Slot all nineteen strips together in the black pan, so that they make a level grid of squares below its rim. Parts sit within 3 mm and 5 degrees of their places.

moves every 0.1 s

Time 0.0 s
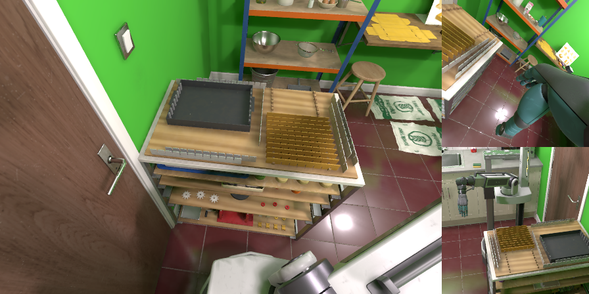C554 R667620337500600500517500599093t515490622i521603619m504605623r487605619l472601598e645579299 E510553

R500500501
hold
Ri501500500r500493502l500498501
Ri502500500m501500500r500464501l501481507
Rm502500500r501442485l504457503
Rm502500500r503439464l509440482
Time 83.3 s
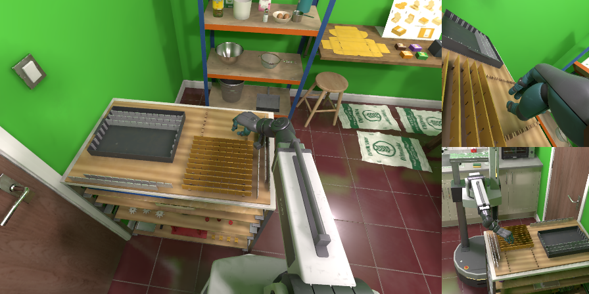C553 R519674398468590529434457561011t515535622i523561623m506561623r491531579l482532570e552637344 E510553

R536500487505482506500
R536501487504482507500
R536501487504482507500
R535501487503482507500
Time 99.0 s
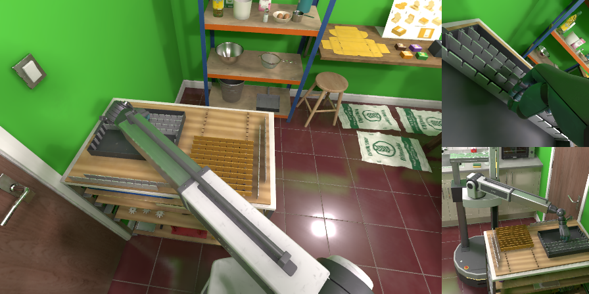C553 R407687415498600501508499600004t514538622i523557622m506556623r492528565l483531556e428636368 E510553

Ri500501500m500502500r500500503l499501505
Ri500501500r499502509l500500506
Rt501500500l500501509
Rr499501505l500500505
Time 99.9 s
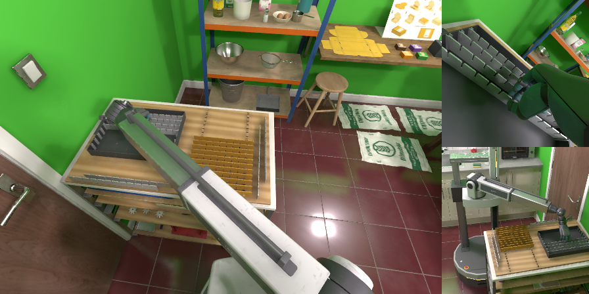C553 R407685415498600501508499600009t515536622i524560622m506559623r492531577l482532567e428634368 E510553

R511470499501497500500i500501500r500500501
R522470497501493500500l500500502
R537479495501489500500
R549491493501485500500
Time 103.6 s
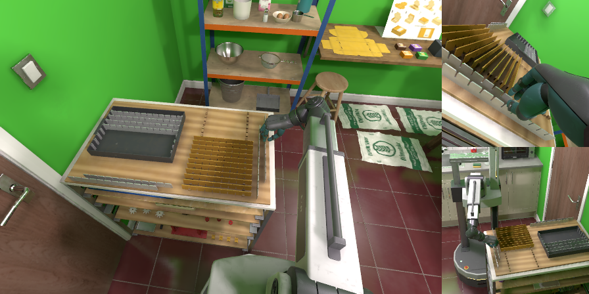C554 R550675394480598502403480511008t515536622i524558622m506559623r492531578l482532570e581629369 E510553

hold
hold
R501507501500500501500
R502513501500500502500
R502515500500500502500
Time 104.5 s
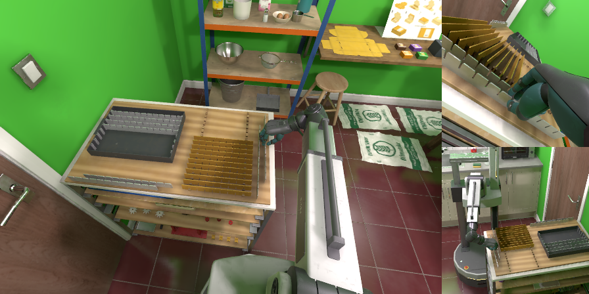C554 R550683394477597502403477511008t515536622i524558622m506559623r492531578l482532570e582637370 E510553

R501503500500500497500
R501501500500500496500
R500501500499500496500
hold
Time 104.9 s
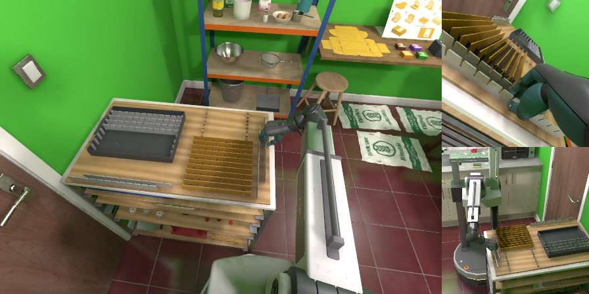C554 R550684394482598502402482511008t515536622i524558622m506559623r492531578l482532570e581636370 E510553

R501500501500500499500
hold
hold
Rt500504499i500498499m500498499r500500498l501500499
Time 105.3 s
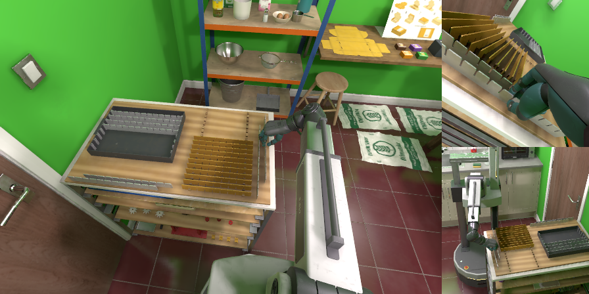C554 R551684394483598502402483511008t515536622i524558622m506559623r492531578l482532570e580636370 E510553

Rt500501500i500499500m500499500r499500500l500501501
Rt500501500r499500500
Rt500502500i500499500m500499500r500499498l501500499
Rt500503499r501499496l502499496
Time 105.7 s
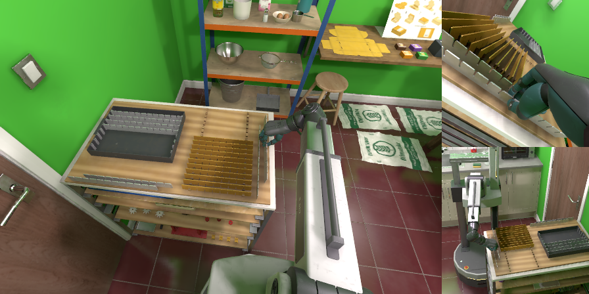C554 R551684394483598502402483511005t515538621i524557622m506558623r491531578l481532570e580636370 E510553

R500500500t500499500i499500500m501500500r501500500l501500501
Rt500499501i500501500
Rl500501502
Rl500501501
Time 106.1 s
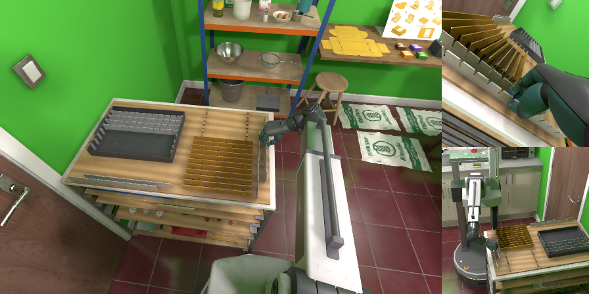C554 R550684394483598502402483511005t515538622i523557622m507558623r492531578l482532570e580636370 E510553

Rm499500500
Rt500498500i500501500m499501500l500500501
hold
Rt500500499i500499500m500499500
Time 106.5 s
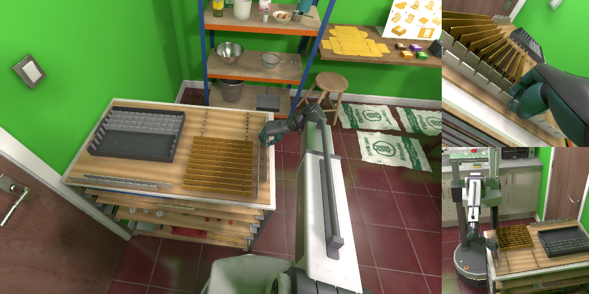C554 R550684394483598502402483511007t515537622i524558622m506558623r492531578l482532571e580636370 E510553

Rt500501500i500499500
hold
hold
hold
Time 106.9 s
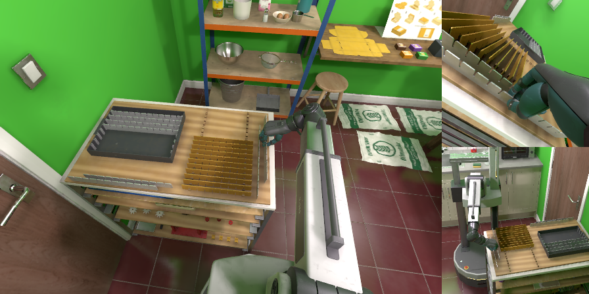C554 R550684394483598502402483511004t515538622i524557622m506557623r492531578l482532571e580636370 E510553

hold
Rt500503500i500497499m500497500
Rt500505500i500496499m500496500
Rt500505500m500496500
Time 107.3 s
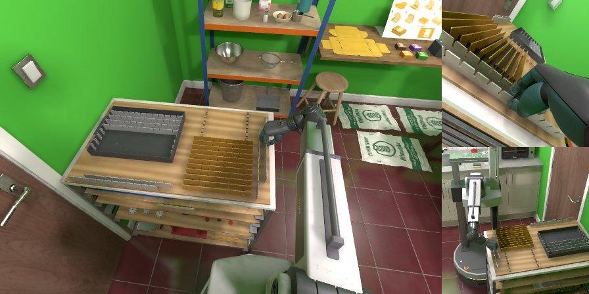C554 R550684394483598502402483511000t515540623i524555621m506555623r492531578l482532571e580636370 E510553

Rt500501499i500502500m500499500
Rt500505498i499500500m500498499r500500498l501500499
Rr500499496l501499497
Rl501499496
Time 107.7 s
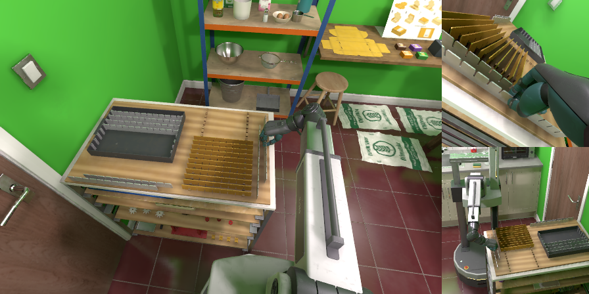C554 R550684394483598502402483511000t515540622i523556621m506555623r492531576l482532569e580636370 E510553

Rr500499496l501499496
Rr500499496l501500497
Rm500497498r500499496l501500498
hold
R502499500t501508497i500497499m499495498r499500497l501500499
R503497500500499500500t502513494i499494498m499493496r500500496l501500497
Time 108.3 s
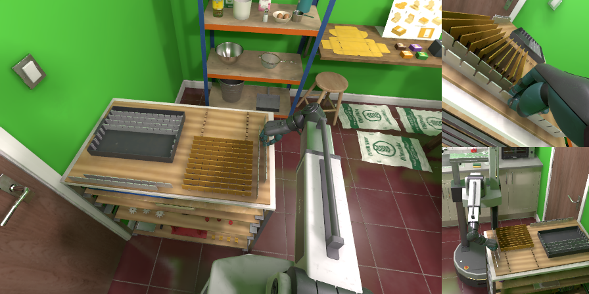C554 R551683394483598502402483511000t515541622i523555621m506555623r492530571l483531564e580636370 E510553

R505493500t502514493i499494498m499492496r500499496l501500497
R507489500500499500500t502514494r500499496l501500496
R507484500i499494498r500499496l501500497
R506479500r500500496l501500497
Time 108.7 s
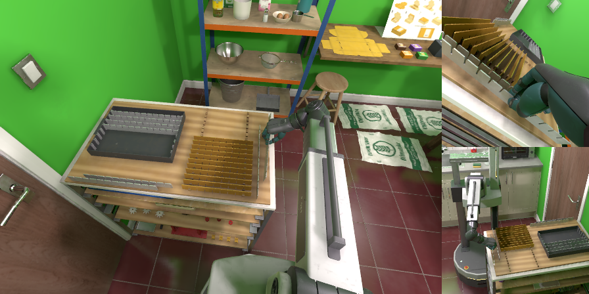C554 R553679394483598502402483510000t515542621i523555621m506554622r492529567l483531559e582632370 E510553

R505478500
R504480500
R503487500r499500497
hold
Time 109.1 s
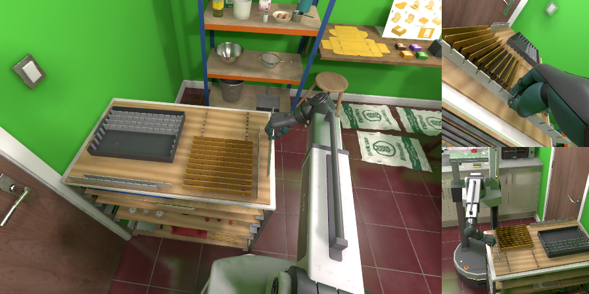C554 R554671393483599502402483510000t515541622i523555621m506554622r492529565l483531558e583626370 E510553

hold
R500500501
hold
R498494501
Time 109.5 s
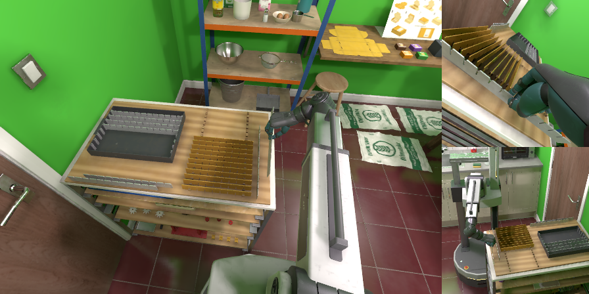C554 R554671394483598502402483510000t515541622i523555621m506554622r492529564l483531557e583625370 E510553

R495484501500502500500
R482482502500506500500
R463488504500511499500
R448494505500515499500
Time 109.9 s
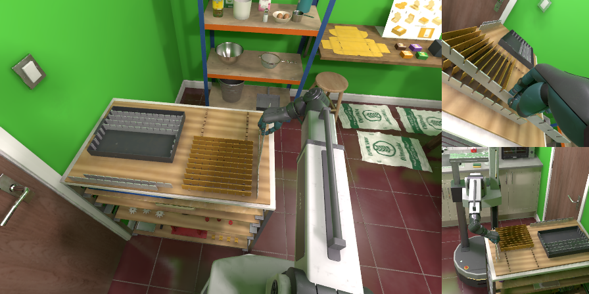C554 R543665395484599503403484521000t515541622i523555621m506554622r492529564l483531557e576620367 E510553

R443498505500516499500
R443499505500517499500
R442500506500517499500
R442499506500518499500
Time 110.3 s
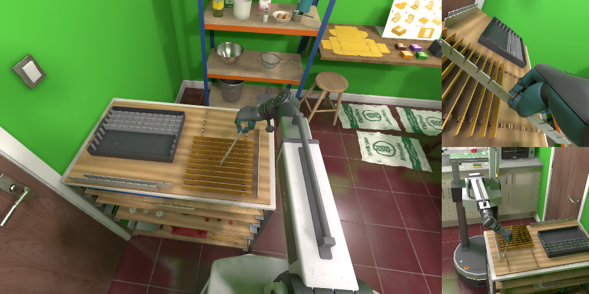C554 R519665397488599506411486543000t515541622i523555621m506554622r492529564l483531557e554619361 E510553

R442500506500518499500
R442499506500517499500
R442499507500517499500t501513494i499493498m500494497
R442499507500517499500
